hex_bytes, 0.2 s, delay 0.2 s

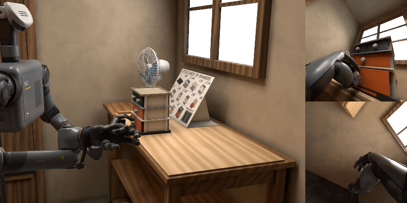R -75 323 917, 52 -12 -84, 83 -15 54, 50, tips 17 14 124, 27 80 125, 6 80 125, -13 40 67. L -101 461 1624, 95 2 32, 20 75 -63, 17, tips 17 -30 124, 25 -62 125, 6 -63 124, -13 -40 66. Base. Camera 1262, 0 21 98, 100 -1 0

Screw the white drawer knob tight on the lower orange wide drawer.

8008008008008008007AA800800800800800800800800800800800800800800800800800800FFF7FF7E17FC8087FE7F88007EC7FB800800800800800800
